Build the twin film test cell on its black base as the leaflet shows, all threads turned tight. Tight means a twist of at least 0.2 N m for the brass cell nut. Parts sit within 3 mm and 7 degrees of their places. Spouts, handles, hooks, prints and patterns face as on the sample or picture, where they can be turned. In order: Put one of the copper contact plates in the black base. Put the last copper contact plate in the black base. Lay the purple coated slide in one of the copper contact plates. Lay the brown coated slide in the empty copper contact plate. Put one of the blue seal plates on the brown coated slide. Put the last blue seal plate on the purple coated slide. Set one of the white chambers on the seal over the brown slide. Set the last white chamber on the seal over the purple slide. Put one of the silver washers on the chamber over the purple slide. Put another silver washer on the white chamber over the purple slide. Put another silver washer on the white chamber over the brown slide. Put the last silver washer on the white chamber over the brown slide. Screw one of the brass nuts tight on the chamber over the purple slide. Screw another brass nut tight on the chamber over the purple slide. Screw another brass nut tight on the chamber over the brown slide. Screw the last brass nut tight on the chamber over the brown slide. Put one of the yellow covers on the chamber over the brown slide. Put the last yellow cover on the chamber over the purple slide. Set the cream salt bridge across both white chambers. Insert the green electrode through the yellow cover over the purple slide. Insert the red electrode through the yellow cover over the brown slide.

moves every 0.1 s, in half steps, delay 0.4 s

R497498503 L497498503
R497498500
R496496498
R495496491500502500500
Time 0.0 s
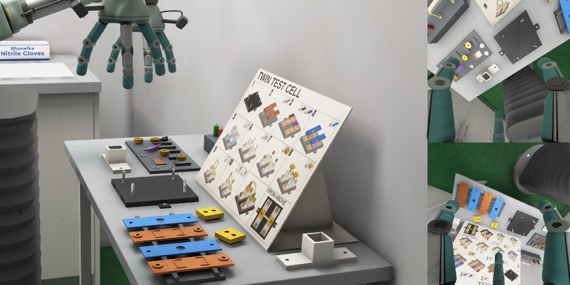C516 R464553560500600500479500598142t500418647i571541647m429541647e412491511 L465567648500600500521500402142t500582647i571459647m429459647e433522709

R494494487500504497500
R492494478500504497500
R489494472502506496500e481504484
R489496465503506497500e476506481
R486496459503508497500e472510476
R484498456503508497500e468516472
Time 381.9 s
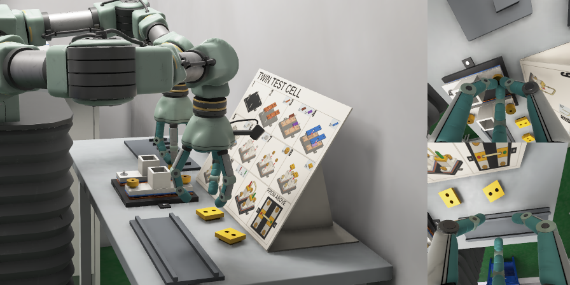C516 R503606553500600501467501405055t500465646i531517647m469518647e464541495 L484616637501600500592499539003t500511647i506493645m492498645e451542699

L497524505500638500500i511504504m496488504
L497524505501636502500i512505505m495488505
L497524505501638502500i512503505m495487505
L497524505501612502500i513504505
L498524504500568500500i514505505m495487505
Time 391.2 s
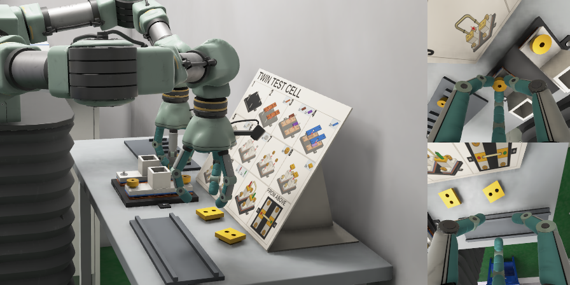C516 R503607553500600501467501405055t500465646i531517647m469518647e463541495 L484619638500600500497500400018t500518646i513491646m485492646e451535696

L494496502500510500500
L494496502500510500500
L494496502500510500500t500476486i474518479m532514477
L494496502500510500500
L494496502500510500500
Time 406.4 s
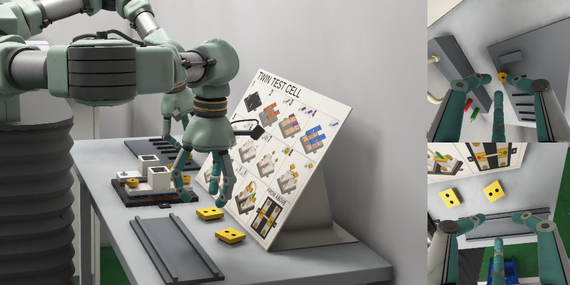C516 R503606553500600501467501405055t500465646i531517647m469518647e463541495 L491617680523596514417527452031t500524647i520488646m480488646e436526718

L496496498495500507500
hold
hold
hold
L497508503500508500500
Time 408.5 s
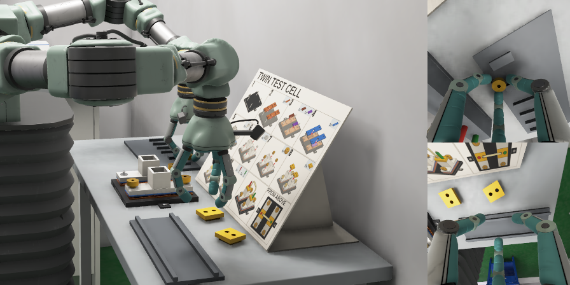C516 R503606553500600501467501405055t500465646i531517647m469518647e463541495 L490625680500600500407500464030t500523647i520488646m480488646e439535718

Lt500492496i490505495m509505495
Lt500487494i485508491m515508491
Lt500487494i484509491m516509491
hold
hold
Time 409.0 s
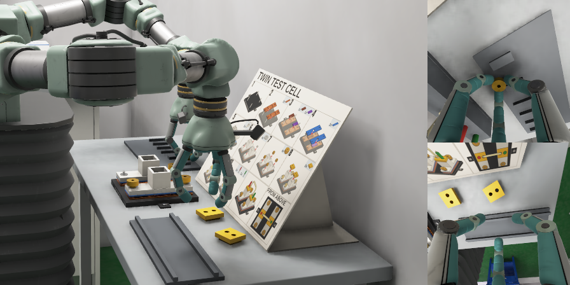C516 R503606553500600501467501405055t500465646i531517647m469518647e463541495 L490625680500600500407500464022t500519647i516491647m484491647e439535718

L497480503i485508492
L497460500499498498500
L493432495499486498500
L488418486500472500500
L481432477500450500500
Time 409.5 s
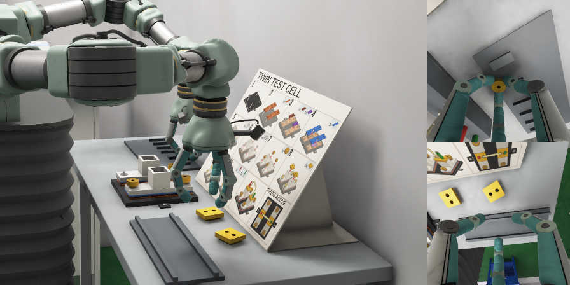C516 R503606553500600501467501405055t500465646i531517647m469518647e463541495 L490625680500600500407500464019t500517646i515492646m484491646e439535718

L477458470500430500500
L473480465500418500500
L473488462500414500500
L473492462500412500500e508492485
L472494461500412500500e510494484
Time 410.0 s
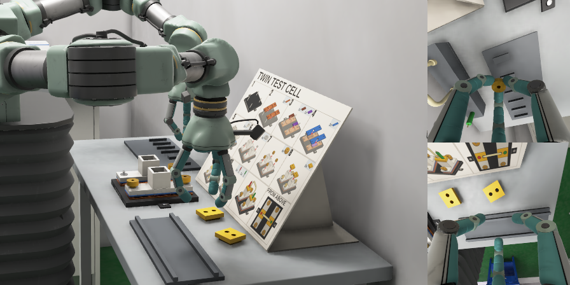C516 R503606553500600501467501405055t500465646i531517647m469518647e463541494 L488611678500600500417500445019t500517646i515492646m484491646e436526718

L472494461500412500500e508494485
L470494462498412501500e508498488
L472494464498412501500
L472494464500412500500
L473494462500412500500
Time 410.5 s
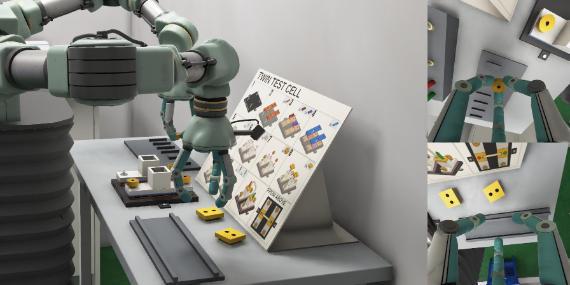C516 R503607553500600501467501405055t500465646i531517647m469518647e463541495 L482609668500600501479501402019t500517646i515492646m484491646e437523715

L472494461500412500500
L472494461500412500500
L470494462500412500500
L470494462500412500500
L472494464500412500500
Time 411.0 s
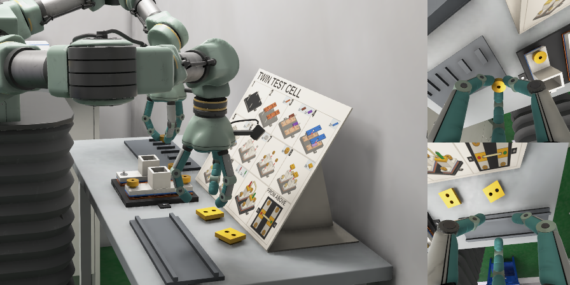C516 R503606553500600501467501405055t500465646i531517647m469518647e463541495 L477608660499600500541500409019t500517646i515492646m484491646e439523713

L473494462500412500500
L472494461500412500500
L472492461500412500500
L470492462500412500500
L470494462500412500500
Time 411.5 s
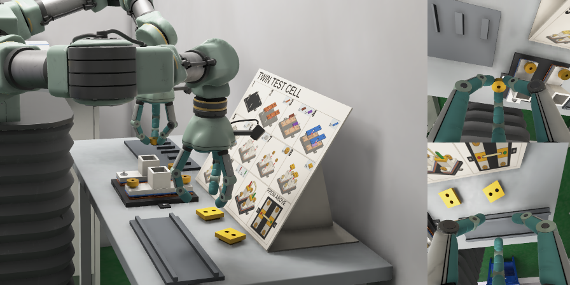C516 R503606553500600501467501405055t500465646i531517647m469518647e463541495 L471608650499600500590501457019t500517646i515492646m484491646e441523709

L472494464500412500500
L473494462500412500500e515504474
L473494462500412500500
L472494461500412500500
L470496462500414500500
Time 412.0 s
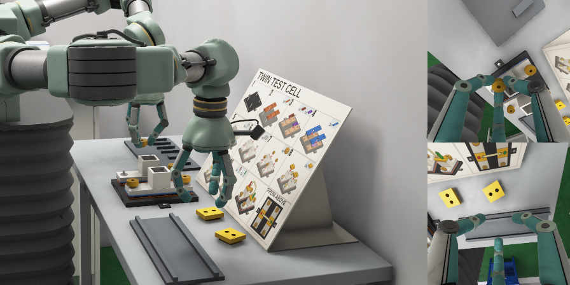C516 R503606553500600501467501405055t500465646i531517647m469518647e463541495 L465607641499600500597501526019t500517646i515492646m484491646e444524705

L472502464500416500500i485507492m516510491
L476514468500424500500
L483528477500448500500
L491534489499474498500
L494524500
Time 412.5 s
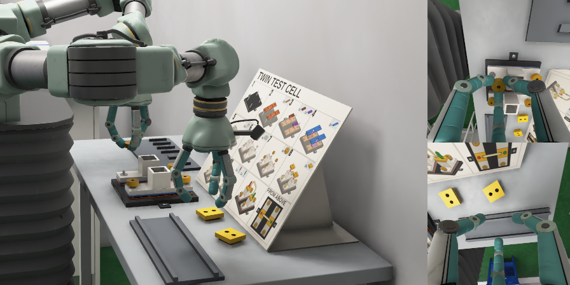C516 R503606553500600501467501405055t500465646i531517647m469518647e464541495 L459606632500600500557500582019t500517646i515492646m484491646e447526699

L496510501
L497500503500500500500
hold
hold
L498500501
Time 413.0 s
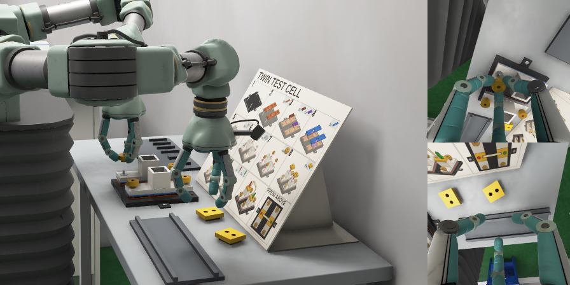C516 R503607553500600501467501405055t500465646i531517647m469518647e464541495 L456612628500600500530500596019t500517646i515491646m484491646e451532695

L498504501
L498508501
L497510500
L496512501499498498500
L496512501
L497510503
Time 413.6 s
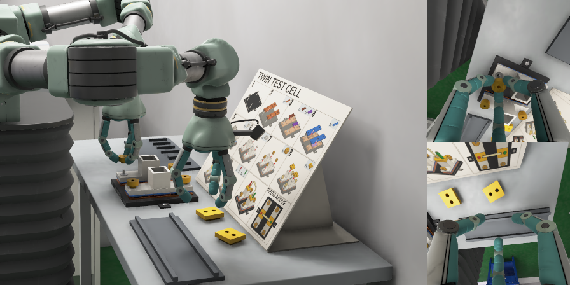C516 R503606553500600501467501405055t500465646i531517647m469518647e464541495 L456613628500600500530500595019t500517646i515491646m484491646e451533695

L497510503
L498510501
L497510500
L497508500
L497506503
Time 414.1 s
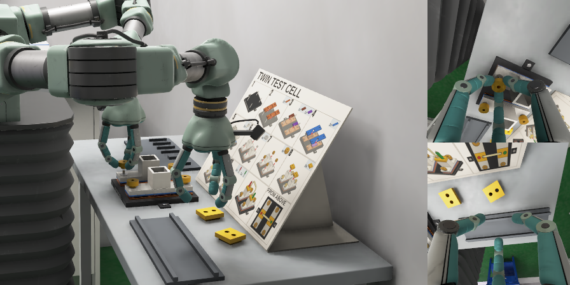C516 R503606553500600501467501405055t500465646i531517647m469518647e464541495 L456616628500600499529501596019t500517646i515491646m484491646e451535695

hold
L498500501
Lt499489495m517509490
hold
Lt499490495m516509491
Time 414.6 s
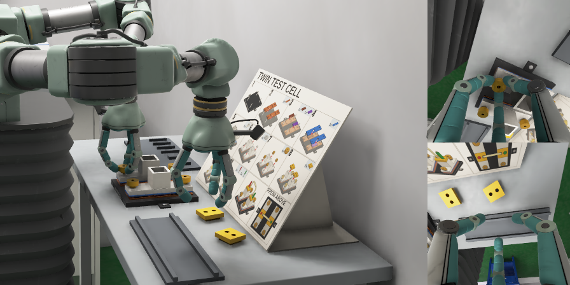C516 R503606553500600501467501405055t500465646i531517647m469518647e464541495 L456618628500600499529501596019t500517646i515491646m484491646e452537695

Lt500495498i493503497m508504497
Lt500501500i500500501m500500501
Lt500502500i501499500m498499500
Lt500503500i502499500m497499500
Lt500503500i502498499m497499499
hold
Lm499499500
Li501500500
Lt500501500i501500500
Li502500500m499500500
Lt500501500
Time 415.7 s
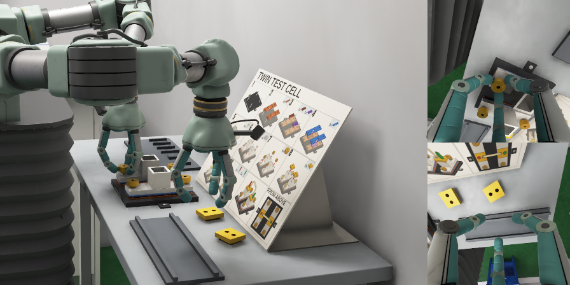C516 R503607553500600501467500405055t500465646i531517647m469518647e464541495 L456619628500600499529501596027t500522646i518489646m481489646e452537695

Lt500501500
Li501499501
hold
L497488500
L497474500503500500500i499500500
L499468498t500492501i492505500m507504501
L497474500t500489501i489506500m510505501
L497484500500486500500t500489500m510505500
L498492501500462500500t500495498i493504497m507504497
L498496501500444500500t500487493i483510490m516509490
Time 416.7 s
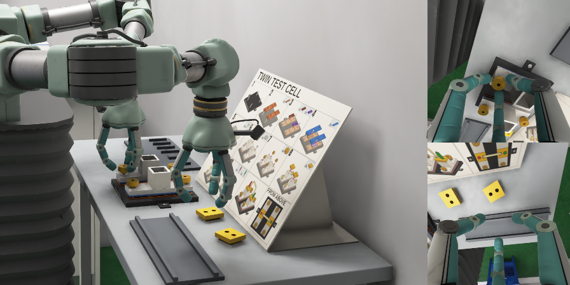C516 R503606553500600501467500405055t500465646i531517647m469518647e464541495 L456616628500600500529500596031t500523646i520488647m480489646e452536695

L498498501500436500500t500496498i495503497m505503497
L497498500499440498500t500492497i491505495m509505495
L496498501500446500500i493504496m507504497
L496498501500452500500t500500501i500500501m500500501e503548510
Re503500503 L497498500500452500500e506618516
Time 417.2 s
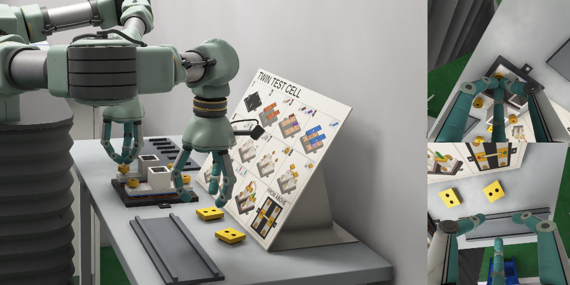C516 R503606553500600501467501405055t500465646i531517647m469518647e464541495 L456614628500600501505499600000t500508644i506497644m494497643e451535695

L498500501500448500500t500503501i503498502m497498502e503664510
L498500504500454500500t500502501e498640501
L497498503500472500500
Li501499501m499499501
hold
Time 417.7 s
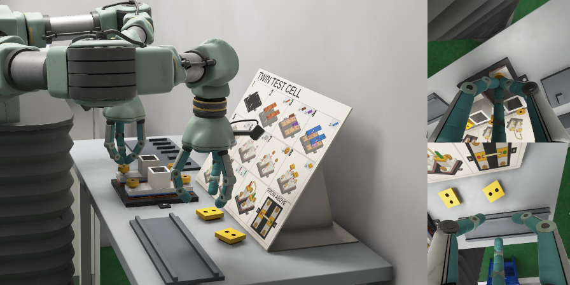C516 R503607553500600501467501405055t500465646i531517647m469518647e463541495 L456614628500600500463500593001t500509646i507496645m493496645e452545697

hold
hold
L497508503
L497516503500508500500
L497516503500548500500
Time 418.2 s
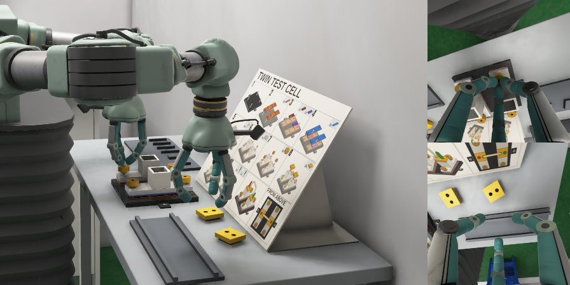C516 R503606553500600501467501405055t500465646i531517647m469518647e463541495 L456614628500600500448500585006t500511647i509494647m490494647e452563697

L497510503500594500500
L497510503500624500500
L498510504500632500500i502500501
L500510503500634500500t500501501
L500510503500636500500
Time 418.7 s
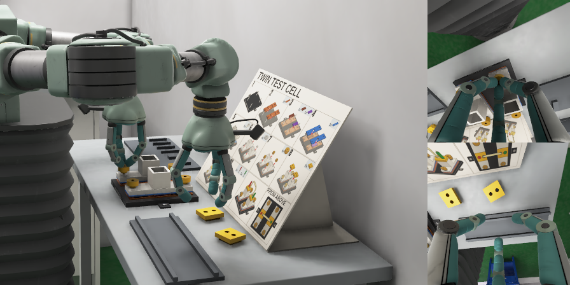C516 R503606553500600501467501405055t500465646i531517647m469518647e464541495 L456615628500600500463500593005t500510646i509494646m491495646e452563697

L498510501500636500500t500502501m499499501
L497510503500636500500t500503501
L497510503500636500500i503500501
L498510501500636500500t500503502i503500502m498499502
L498510501500636500500t500504502
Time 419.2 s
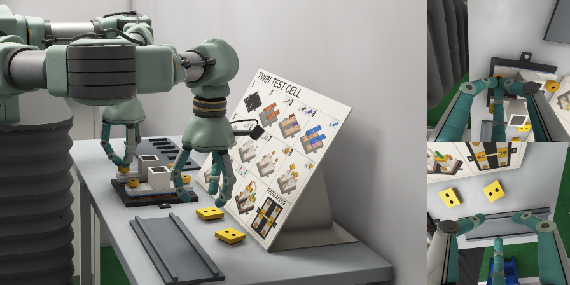C516 R503606553500600501467501405055t500465646i531517647m469518647e464541495 L456615628500600500563500578004t500509646i508494646m491495646e452552698

L498510501500636500500i503500502
L500510503500636500500
L500510503500636500500i504500502m497498502
L500510503500636500500t500504502
L498510501500634500500t500505502m496498502
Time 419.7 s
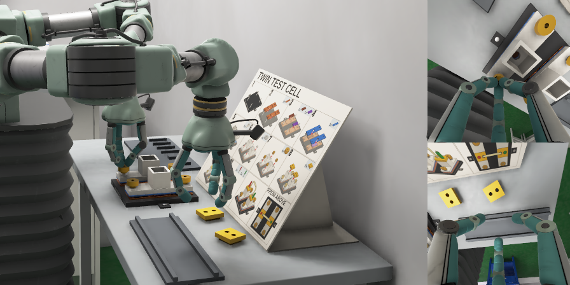C516 R503606553500600501467501405055t500465646i531517647m469518647e464541495 L456615628500600500598500481004t500510646i509495646m492495646e452542697

L498510501500634500500
L498510501500636500500i505500502m496497502
L500510500500636500500t500505503
L498510501500636500500
L497510500500636500500i506500503
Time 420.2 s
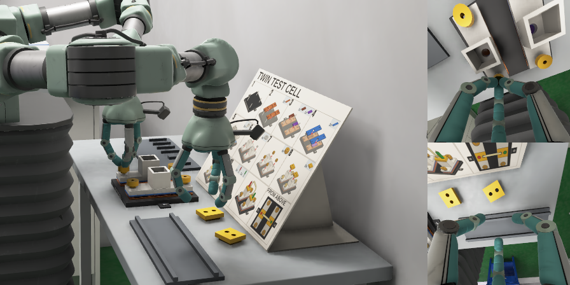C516 R503606553500600501467501405055t500465646i531517647m469518647e464541495 L456615628500600500530500405004t500510646i508495646m491495646e451534695

L498510501500636500500t500506503m497496503
L498510501500636500500i505499503
L497512503500636500500
L496512501500636500500
L496512501501636502500t500506502i506498502m497495502
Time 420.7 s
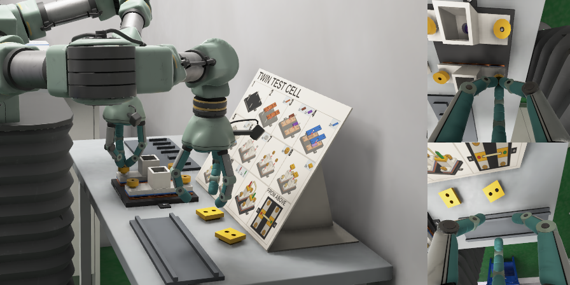C516 R503606553500600501467501405055t500465646i531517647m469518647e464541495 L456615628500600500430500428005t500510646i509495646m490495646e450527692

L497512503501636502500
L497512503500628500500
L497512503500588500500t500506503i505497503
Lt500506503m496494503
Li505496503
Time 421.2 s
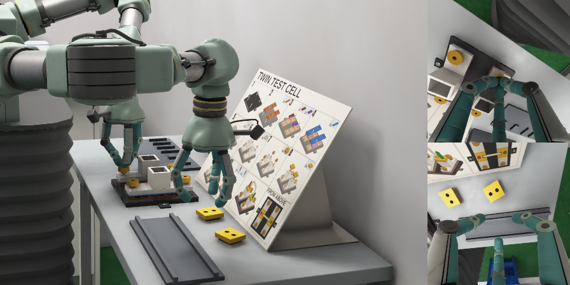C516 R503606553500600501467501405055t500465646i531517647m469518647e464541495 L456615628500600500404500528005t500511647i509496647m490496647e450522689

hold
hold
L497502503i505495503
L497494503500494500500
L497492503500452500500i505495502
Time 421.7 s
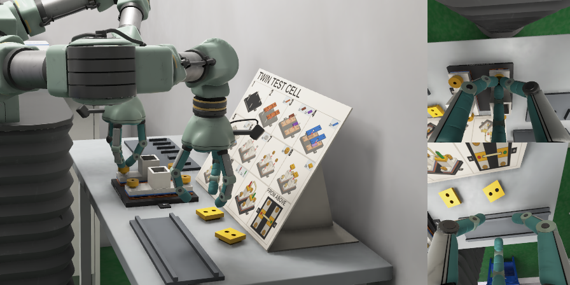C516 R503606553500600501467501405055t500465646i531517647m469518647e464541495 L456615628500600500428500570005t500511646i510496646m491495647e449520688

L497494500500406500500t500498499
L496496501500374500500t500495498i498501499m501502499
L496496501500366500500i496503498m503504498
L497498503500364500500
L498498501500362500500t500499499
L498498501499362498500i498501499
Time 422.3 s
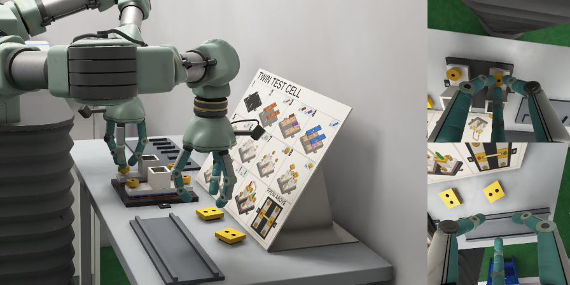C516 R503607553500600501467500405055t500465646i531517647m469518647e464541495 L456614628500600500408500539016t500515648i514491649m487490649e449521689

L498498501499362498500
L496498501500364500500
L496498501500364500500
L497498503500364500500
L498498501500362500500
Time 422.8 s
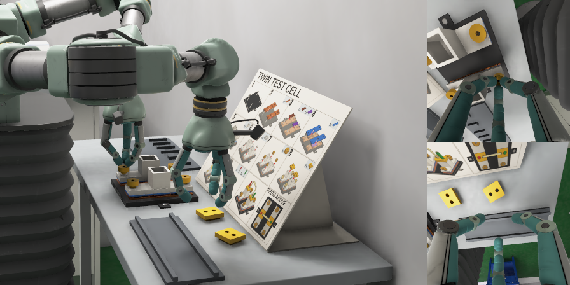C516 R503606553500600501467501405055t500465646i531517647m469518647e463541495 L457614628499600500417500444007t500511647i510494647m490494647e450525691

L498498501500362500500
L497498500500364500500
L496498501500364500500
L496498501500364500500
L496498501500362500500
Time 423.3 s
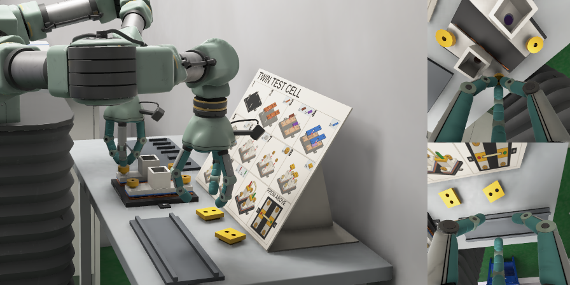C516 R503606553500600501467501405055t500465646i531517647m469518647e463541495 L456614628500600500523500403007t500511646i510494647m490494647e451532694

L498498501502362499500
L498498501500364500500
L498498501500364500500
L496498501500364500500
L496498501500362500500
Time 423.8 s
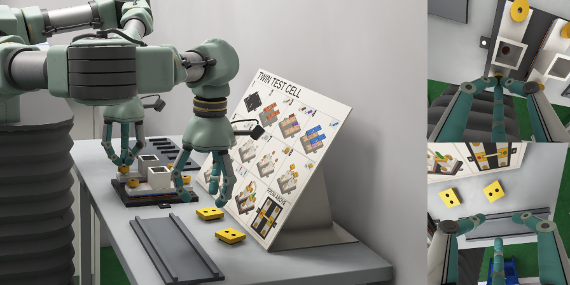C516 R503606553500600501467501405055t500465646i531517647m469518647e463541495 L456614628500600500594500466007t500511646i510494647m490494647e451537696

L497498500500362500500
L497500500500372500500
L497508500500412500500
L496514501500466500500
L498512501500538500500
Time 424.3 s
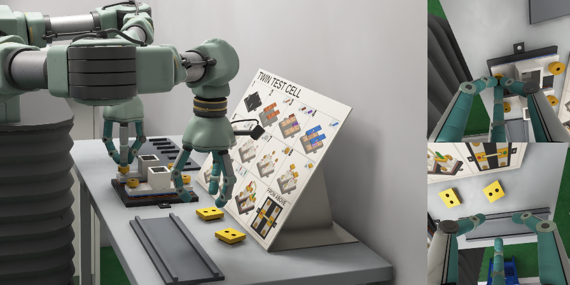C516 R503606553500600501467501405055t500465646i531517647m469518647e463541495 L456614628500600500573500568007t500511646i510494647m490494647e452546698

L497510503500594500500
L497508503500628500500
L497508503500638500500i501500501
L498508504501640502500
L498508504502640499500t500501501
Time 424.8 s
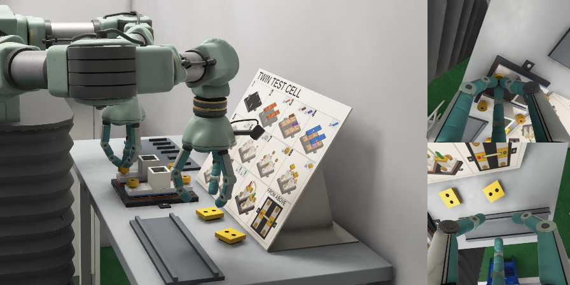C516 R503606553500600501467501405055t500465646i531517647m469518647e463541495 L456615628500600500529500596005t500511646i509494646m491495646e452552698

L497508503502640499500
L497508503500640500500t500502502i503501502m498498502
L497508503501640502500
L498508504500640500500
L497510503500640500500i504501501
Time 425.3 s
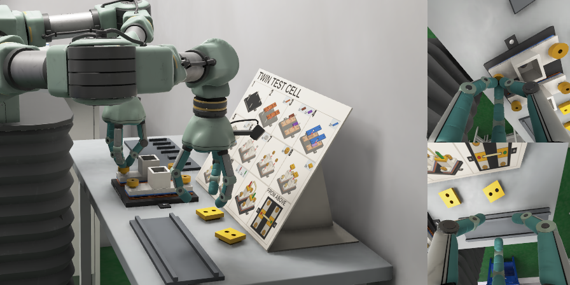C516 R503606553500600501467501405055t500465646i531517647m469518647e464541495 L456615628500600500597500523004t500510646i508494646m491495646e452542697

L497510503500640500500m497498501
L497510503500640500500t500503501m497497501
L500510503500640500500t500504502i504500502
L498508504501640502500
L498508504500640500500t500505502m498497502
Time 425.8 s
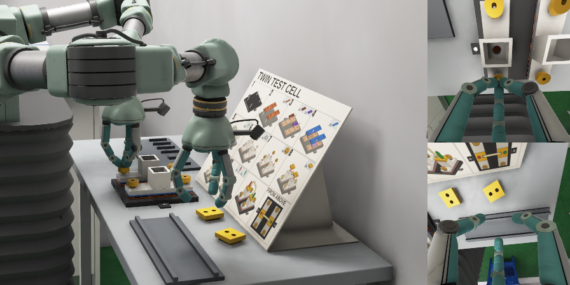C516 R503606553500600501467501405055t500465646i531517647m469518647e464541495 L456615628500600500564499423003t500510646i508495646m491495646e451534695

L497510503500640500500i505499502
L497510503500640500500t500505502
L497510503502640499500i505498502
L498510501500640500500t500505502i505497502
L498510501500640500500m499496502
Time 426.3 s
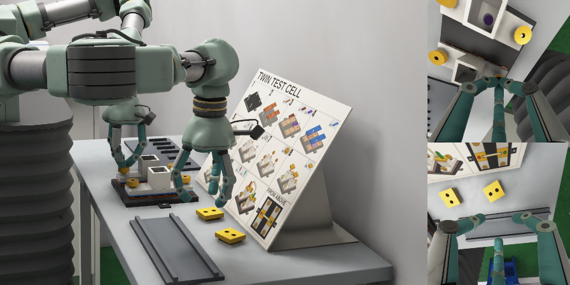C516 R503606553500600501467501405055t500465646i531517647m469518647e464541495 L456615628500600499461499408004t500510646i508496646m490495646e450528692

L498510501500640500500
L497510503500640500500i505497503
L497510503500632500500i504496503
L497510503500590500500t500505503m499495503
L497510503500544500500
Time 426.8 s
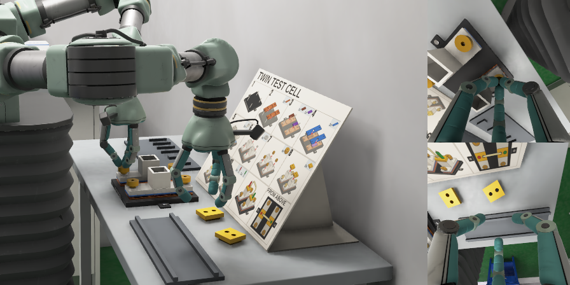C516 R503606553500600501467501405055t500465646i531517647m469518647e464541495 L456615628500600500400500504005t500511646i510496646m490496646e449522689

L497510503500514500500i504495503m499494503
Lm498494502
Li503495502
L498510501t500505502m498493502
L498502501
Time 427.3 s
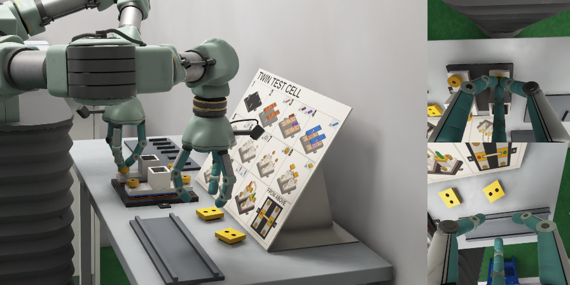C516 R503606553500600501467501405055t500465646i531517647m469518647e464541495 L456615628500600500427500569005t500511647i510496647m491496647e449520688

L498494501500494500500
L498492501500452500500i502496502
L497492500500406500500t500498499m497497501
L496496501500376500500t500496498i498502499m500503499
L496496501500366500500t500496498i497503498m501505498e504512505
L497498503500364500500i497504498
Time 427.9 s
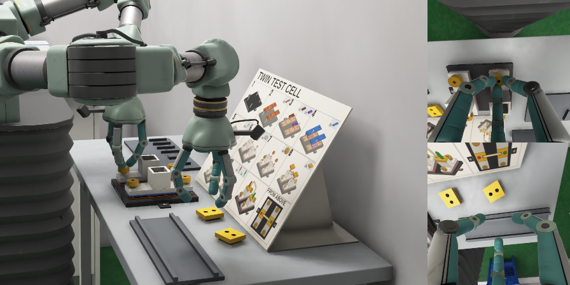C516 R503607553500600501467500405055t500465646i531517647m469518647e464541495 L457615628500600500426500567013t500515649i512492648m490491648e449520688

L498498501500362500500
L498500501500362500500
L497498503500362500500
L497496503499364498500
L496498501502364499500
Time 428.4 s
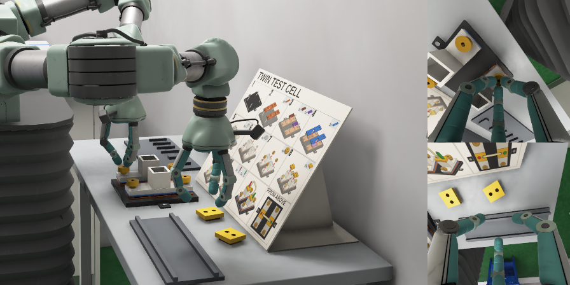C516 R503606553500600501467501405055t500465646i531517647m469518647e464541495 L456614628499600500403499474008t500512647i510494647m490494647e449521689

L497498500500364500500
L497498500500362500500
L497498503500362500500
L497498503502364499500
L497498503500364500500
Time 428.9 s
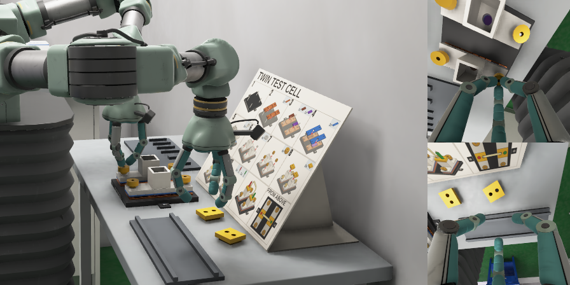C516 R503606553500600500467500405055t500465646i531517647m469518647e464541495 L456614628500600500479500402007t500511647i510495647m490494647e450526692

L497498500500364500500
L496498501500362500500
L497498500502362499500
L496498501500364500500
L498498501500364500500e502528506
